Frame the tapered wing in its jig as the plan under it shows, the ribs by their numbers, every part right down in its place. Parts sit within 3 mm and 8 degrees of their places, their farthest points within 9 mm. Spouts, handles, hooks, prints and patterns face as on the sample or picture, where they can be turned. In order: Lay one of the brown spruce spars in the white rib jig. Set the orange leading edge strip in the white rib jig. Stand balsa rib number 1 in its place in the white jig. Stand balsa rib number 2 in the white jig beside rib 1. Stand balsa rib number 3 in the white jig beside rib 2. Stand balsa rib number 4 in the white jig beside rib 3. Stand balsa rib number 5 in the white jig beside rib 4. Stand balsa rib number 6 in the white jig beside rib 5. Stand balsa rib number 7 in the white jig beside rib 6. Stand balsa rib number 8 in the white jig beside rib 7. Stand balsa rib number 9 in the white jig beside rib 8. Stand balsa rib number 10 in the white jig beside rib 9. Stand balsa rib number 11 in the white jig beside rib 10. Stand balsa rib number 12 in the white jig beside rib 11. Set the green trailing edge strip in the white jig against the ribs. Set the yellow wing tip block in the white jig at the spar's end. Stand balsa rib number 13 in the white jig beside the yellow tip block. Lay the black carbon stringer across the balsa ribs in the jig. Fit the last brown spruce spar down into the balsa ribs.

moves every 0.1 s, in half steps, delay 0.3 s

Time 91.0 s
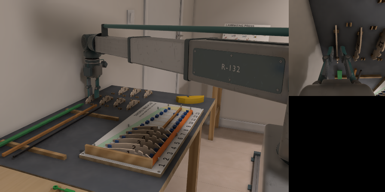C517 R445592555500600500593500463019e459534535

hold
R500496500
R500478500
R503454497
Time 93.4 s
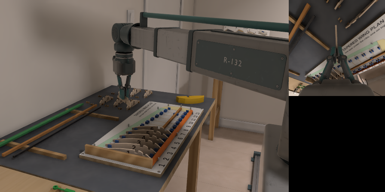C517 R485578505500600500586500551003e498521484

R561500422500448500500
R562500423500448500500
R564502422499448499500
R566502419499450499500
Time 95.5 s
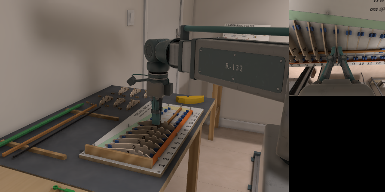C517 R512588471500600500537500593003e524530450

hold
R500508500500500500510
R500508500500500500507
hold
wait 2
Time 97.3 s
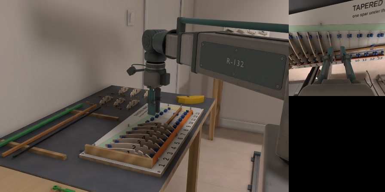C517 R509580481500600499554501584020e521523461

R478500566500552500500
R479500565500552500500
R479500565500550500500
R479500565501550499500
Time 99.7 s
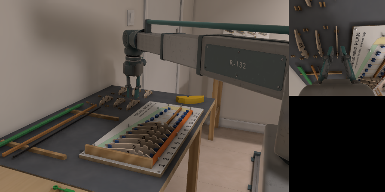C517 R490586538500600500593500463020e501528516

R501528499
R503536500
R501534501
hold
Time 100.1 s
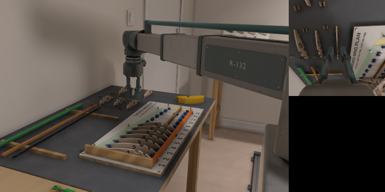C517 R490587538500600500593500463020e501530516

R500510500
hold
R500502500500502500480
hold
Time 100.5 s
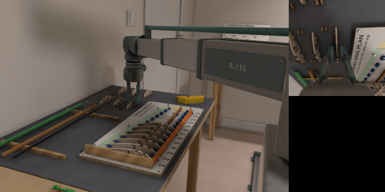C517 R490591538500600500593500463020e501533516

hold
hold
hold
hold
R500496500
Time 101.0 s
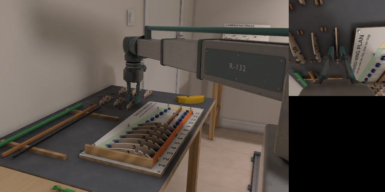C517 R490592538500600500593500462006e501533516

R500476500
R500454497500498500500
R507434485500490500500
R512428469500480500500
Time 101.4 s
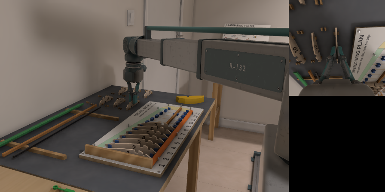C517 R490591538500600500593500462003e501533516

R521440455500468500500
R522458448500458500500
R525478442500452500500
R525490442500450500500
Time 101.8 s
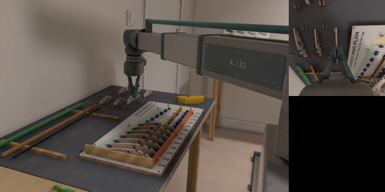C517 R491582536500600500595500468003e502524512

R525494442500448500500
R525496442500448500500
R525498440500448500500
R525500440500448500500
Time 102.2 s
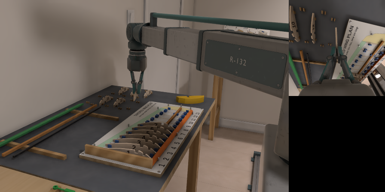C517 R495578527500600500600500493003e506521503

R525500440500448500500
R525500442499448499500
R525500442499448499500
R526500441499448499500
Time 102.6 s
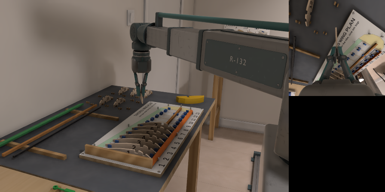C517 R499578517500600500598500521003e511521494

R526500441500448500500
R526500441500450500500
R526500441499450501500
R525500440499448501500
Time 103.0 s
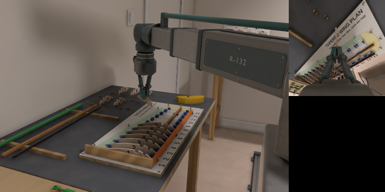C517 R503578508500600500588500548003e514521485

R525500440500448500500
R525500440500448500500
R526502441500448500500
R527502438499450499500
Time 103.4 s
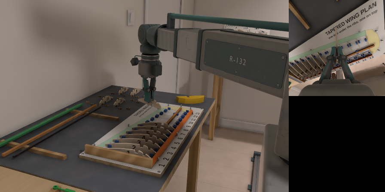C517 R507578499500600500571500570003e519521475

R532508427499456499500
R537516417500466500500
R529528433500478500500
R518536458
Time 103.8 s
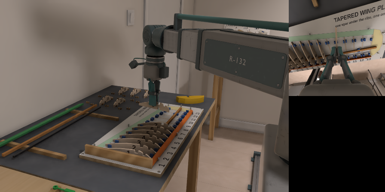C517 R511578489500600500549500587003e523522466

R506532483
hold
R500508500
hold
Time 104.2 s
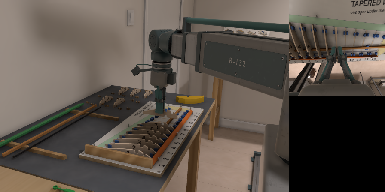C517 R516582480500600500538500593003e527525457

hold
R500508500499500501500
R500518500
R501524501
R500528503
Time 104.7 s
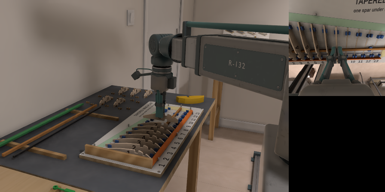C517 R516584479500600500537500593003e527526457

R500526500
R500522500
hold
hold
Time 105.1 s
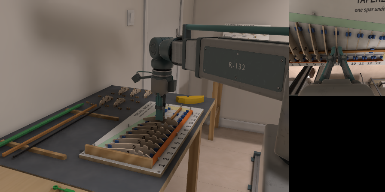C517 R516587480500600499537501593003e527530458

hold
R500508500500500500510
R500508500500500500507
hold
hold
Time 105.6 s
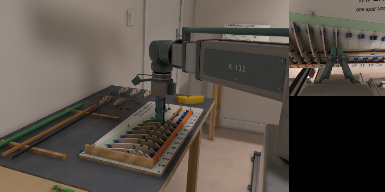C517 R516589479500600499537501593003e527531458

hold
hold
R500496500
R500476500
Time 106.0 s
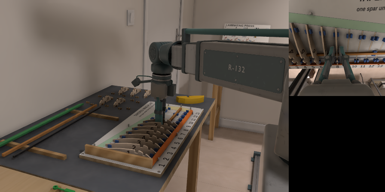C517 R516590479500600499537501593013e527531458

R500454506500502500507
R492442535500510500500
R483444572500520500500
R477462597500532500500
R474478608500542500500
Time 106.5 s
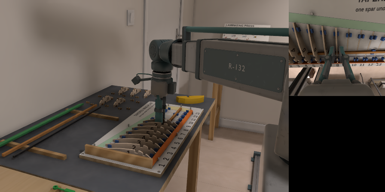C517 R516586480500600499538501593013e527527459

R474490608500548500500
R476496607500550500500
R476498607500552500500
R474500606500552500500
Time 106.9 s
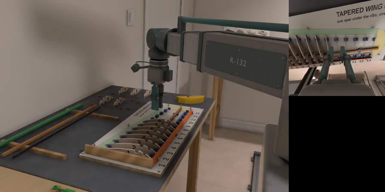C517 R512580494500600499553501585020e523523474

R474500606500554500500
R474500606500554500500
R477500606501552499500
R477500606501552499500
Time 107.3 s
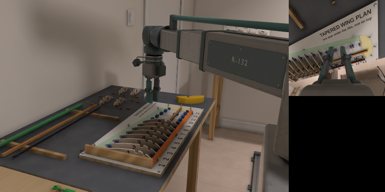C517 R508579511499600499575501567020e518523491

R476500607501552499500
R476500607500552500500
R474500606500552500500
R474500606500552500500
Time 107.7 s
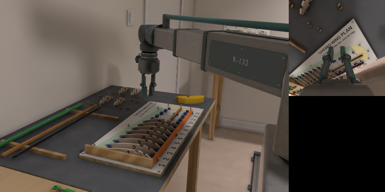C517 R504579528500600499591501542020e514523507

R474500606501554499500
R476500607501554499500
R476500607503552500500
R476500607501552501500
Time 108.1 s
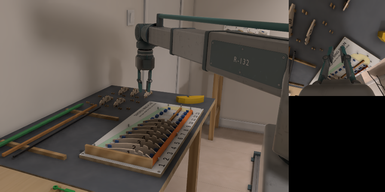C517 R500579544500600499599500515020e509523524

R474502608501552501500
R474504611500550500500
R472510621500542500500
R471518623500530500500
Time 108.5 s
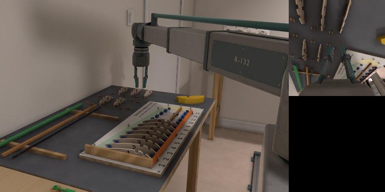C517 R497579561500600500599500486020e505523540

R479530593
R488538554
R494532520
hold
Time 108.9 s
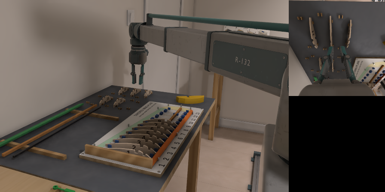C517 R492581580500600499593500465020e501525559

hold
R500502500
hold
hold
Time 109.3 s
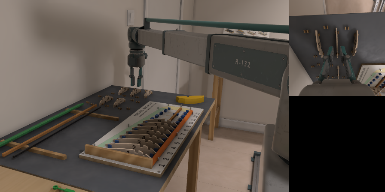C517 R491586584500600500593500463020e500528561

R500514500501502499500
R500528500
R500536500
R501534501
hold
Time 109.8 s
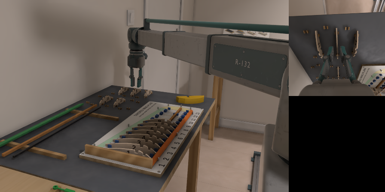C517 R491587584500600500593500462020e500530561

R501512499
R500504500
R500502500500500500480
hold
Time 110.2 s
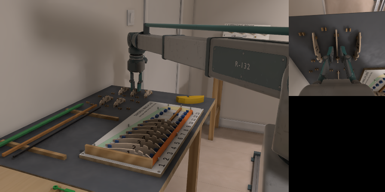C517 R491591584500600500593500462020e500533561

R500500500
hold
hold
hold
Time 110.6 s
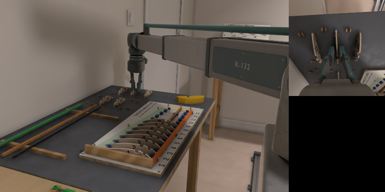C517 R491592584500600500593500462004e500534561

R500496500
R500478500
R500456497
R505434479500494500500
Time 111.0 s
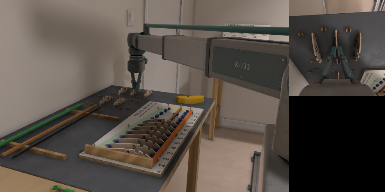C517 R491592584500600500593500462003e500534561

R513424456500488500500
R521436432500474500500
R524456416500464500500
R526478408499456501500
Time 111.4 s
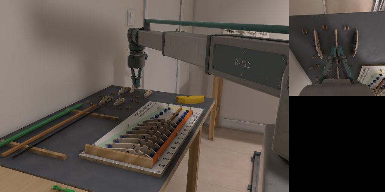C517 R492583582500600500593500464003e501526558

R526490406500452500500
R527496407500450500500
R527498407499450499500
R526500408499452499500
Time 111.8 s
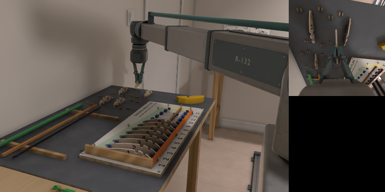C517 R496578568500600500599500485003e505521545

R526500408499452499500
R527500407500452500500
R527500407499450501500
R527500407499450501500
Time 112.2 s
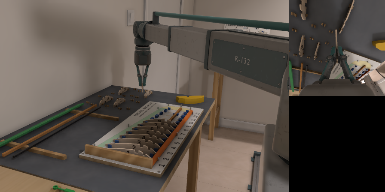C517 R500578554500600500599500512003e509521530

R527500407499450499500
R527500407499450499500
R527500407500450500500
R527500407500452500500
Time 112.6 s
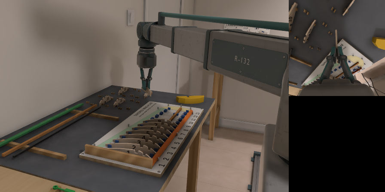C517 R504578539500600500592500538003e514521516

R527500407500452500500
R526500406499452499500
R527500407499450499500
R527500407499450501500
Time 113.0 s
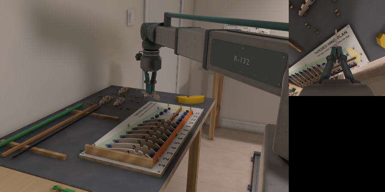C517 R509578524500600500579500561003e518521501

R527500407499450501500
R526500403499452501500
R527502399500454500500
R530510393500462500500
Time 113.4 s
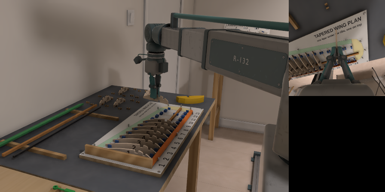C517 R513578510500600500559500580003e523521487

R532518392500474500500
R524530418499486499500
R514536454500494500500
R506530483
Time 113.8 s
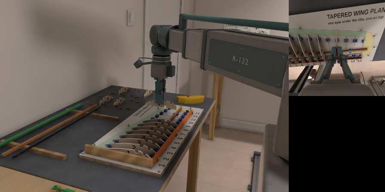C517 R517579493500600500540500592003e527522471

R501520496
hold
R500502500
hold
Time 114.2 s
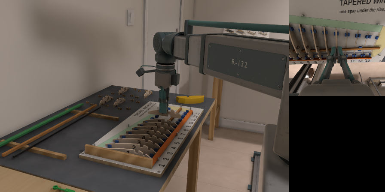C517 R519583488500600500538500593003e529526465

hold
R500508500
R499516501497498500500
R499524501
R499528501
R500526500500500500500
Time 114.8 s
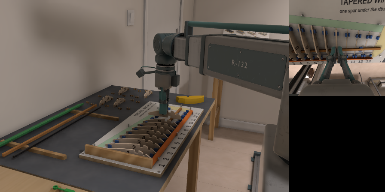C517 R519584487500600500538500593003e529527465

R501522499
hold
hold
hold
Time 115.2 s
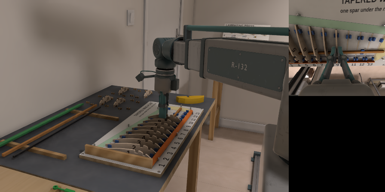C517 R519588488500600499537501593003e529530466

R500506500499500499510
R500506500499500499507
hold
hold
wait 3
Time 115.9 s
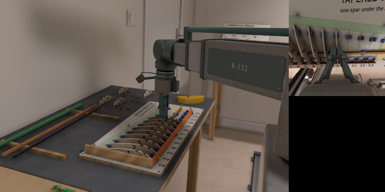C517 R519589488499600499537501593003e529531465

R501500499500500500500
R500496500
R500478500
R496456504500502500507
R480444522500510500500
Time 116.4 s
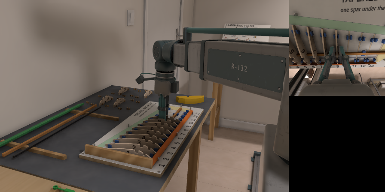C517 R519590488500600499537501593013e529531465

R460446545500522500500
R445462561500534500500
R441476565500542500500
R440490564500548500500
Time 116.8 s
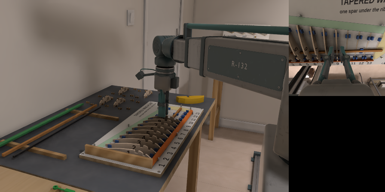C517 R518583489500600499540501592020e527525468

R441496563500550500500
R442498564500552500500
R442500564500552500500
R442500564500552500500
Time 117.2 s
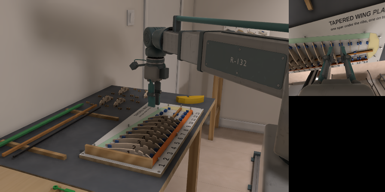C517 R508579499500600499559501581020e518523479

R441500563500552500500
R441500563501552499500
R444500563501552499500
R444500563501552501500
